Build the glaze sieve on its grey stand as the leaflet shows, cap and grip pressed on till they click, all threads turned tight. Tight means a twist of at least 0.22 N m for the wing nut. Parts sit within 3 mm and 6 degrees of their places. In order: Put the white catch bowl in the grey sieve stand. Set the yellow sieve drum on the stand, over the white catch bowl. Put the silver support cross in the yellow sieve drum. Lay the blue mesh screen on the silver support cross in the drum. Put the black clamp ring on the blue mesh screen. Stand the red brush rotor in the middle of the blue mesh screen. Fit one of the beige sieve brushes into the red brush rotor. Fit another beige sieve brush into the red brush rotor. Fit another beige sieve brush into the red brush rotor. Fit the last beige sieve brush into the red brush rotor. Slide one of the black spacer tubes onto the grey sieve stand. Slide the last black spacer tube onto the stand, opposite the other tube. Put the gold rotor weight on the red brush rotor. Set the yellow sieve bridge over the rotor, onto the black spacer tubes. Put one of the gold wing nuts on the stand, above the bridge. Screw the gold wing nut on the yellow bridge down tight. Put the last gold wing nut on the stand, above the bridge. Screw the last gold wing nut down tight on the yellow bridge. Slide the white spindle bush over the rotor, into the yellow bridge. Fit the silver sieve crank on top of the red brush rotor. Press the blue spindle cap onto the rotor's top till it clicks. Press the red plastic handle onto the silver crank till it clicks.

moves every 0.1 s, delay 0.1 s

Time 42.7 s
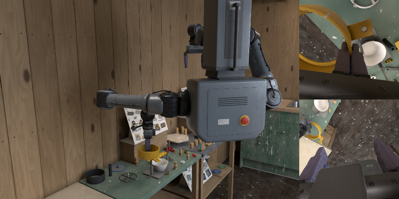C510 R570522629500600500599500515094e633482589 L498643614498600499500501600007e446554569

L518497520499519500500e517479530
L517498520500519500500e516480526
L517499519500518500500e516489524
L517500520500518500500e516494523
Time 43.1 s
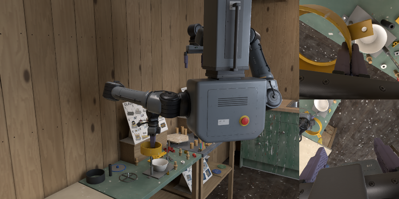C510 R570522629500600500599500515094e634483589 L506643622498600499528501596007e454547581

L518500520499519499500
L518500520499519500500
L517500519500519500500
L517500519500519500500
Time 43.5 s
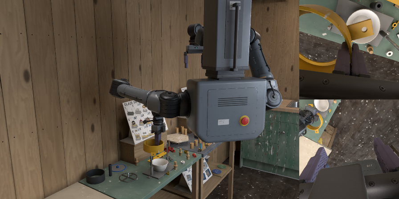C510 R570522629500600500599500515094e634483589 L514643631498600499555502583007e462546591

L517500520499518500500
L518500520499518500500
L518500520500519500500
L517500520500519500500
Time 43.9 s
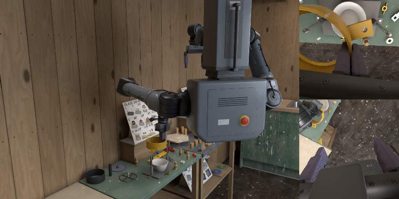C510 R570522629500600500599500515094e634483589 L522643639497600499577503564007e471545599

L516500519500517500500
L513500514500513500500
L509500510500509500500e513494508
L504500505500505500500e509495505
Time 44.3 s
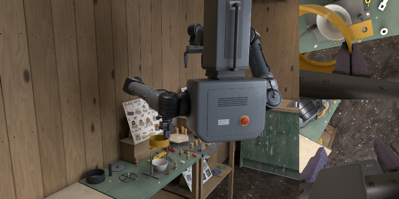C510 R570522629500600500599500515094e634483589 L528643646497600499588503547007e478544604

Le502499501
hold
L500499500
hold
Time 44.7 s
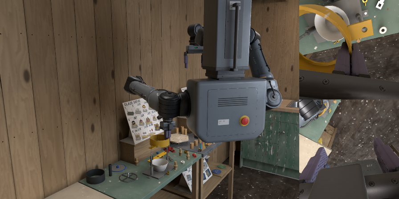C510 R570522629500600500599500515094e634483589 L529643646497600499589503545007e479544604

hold
L500506500500501499500
L500512500500502498500
L499513499500502499500
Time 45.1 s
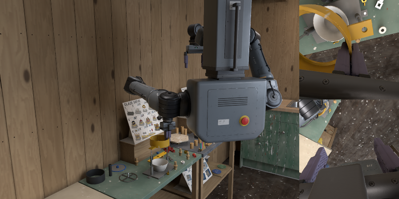C510 R570522629500600500599500515094e634483589 L529646646499600499590501544007e478545604

L500509500
L500505500
hold
hold
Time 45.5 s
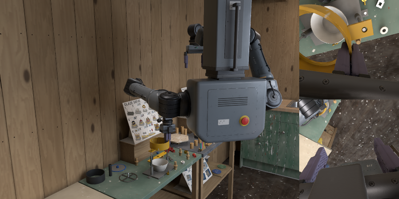C510 R570522629500600500599500515094e634483589 L529648646499600499590501543007e478547604

hold
L500507500
L500515500
L500522500
L500531500
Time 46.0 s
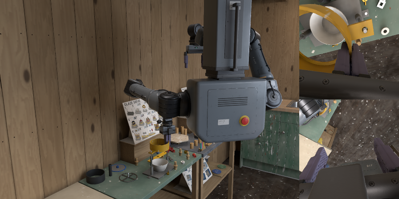C510 R569522629500600500599500515094e633482589 L529651646499600500590501543007e478549605

L499543500
L498541502
L498528503
L498525502
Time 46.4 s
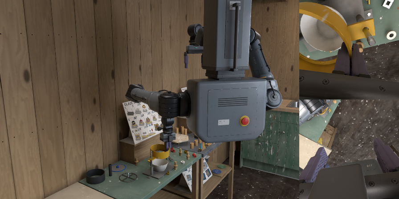C510 R570522629500600500599500515094e634483589 L529666646499600498590501544007e481559607

L498519503
L499512503
L499505503
hold
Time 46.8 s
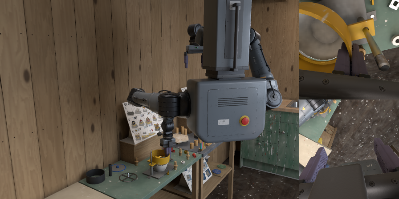C510 R570522629500600500599500515094e634483589 L529673646499600498590502544007e483562608

hold
L498499503501501500510
L498499503501501500509
hold
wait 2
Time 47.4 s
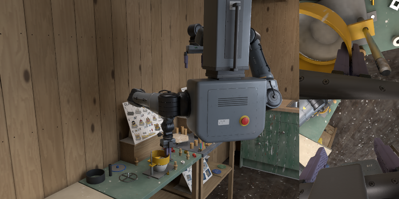C510 R570522629500600500599500515094e634483589 L529673646499600499590501544016e483562608

hold
hold
hold
hold
